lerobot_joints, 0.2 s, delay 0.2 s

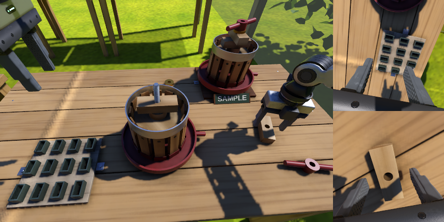R joints 94 69 -115 102 87 -70 50, 407 -364 40, -1 0 -100, -29 -96 0, 70. L joints 114 54 -90 112 -70 102 -30, 379 220 286, 0 0 -100, -100 0 0, 53. Torso joints 416. Base. Head -3 49. Camera 118 -5 466, 65 -4 -76, -6 -100 0
{"right_j1.pos": 94.1, "right_j2.pos": 69.4, "right_j3.pos": -114.6, "right_j4.pos": 102.1, "right_j5.pos": 87.4, "right_j6.pos": -69.9, "right_j7.pos": 49.9, "right_grip.pos": 63, "left_j1.pos": 113.7, "left_j2.pos": 54.4, "left_j3.pos": -90.0, "left_j4.pos": 112.1, "left_j5.pos": -69.6, "left_j6.pos": 102.5, "left_j7.pos": -30.1, "left_grip.pos": 48, "t1.pos": 416.3, "forward.pos": 0.0, "left.pos": 0.0, "turn_left.pos": 0.0, "pan.pos": -3.4, "tilt.pos": 49.1}

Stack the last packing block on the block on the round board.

{"right_j1.pos": 92.8, "right_j2.pos": 67.7, "right_j3.pos": -117.5, "right_j4.pos": 100.2, "right_j5.pos": 86.8, "right_j6.pos": -65.6, "right_j7.pos": 50.0, "right_grip.pos": 63, "left_j1.pos": 113.7, "left_j2.pos": 54.4, "left_j3.pos": -90.0, "left_j4.pos": 112.2, "left_j5.pos": -69.6, "left_j6.pos": 102.4, "left_j7.pos": -30.1, "left_grip.pos": 48, "t1.pos": 416.6, "forward.pos": -0.2, "left.pos": 0.0, "turn_left.pos": 0.0, "pan.pos": -3.6, "tilt.pos": 49.1}
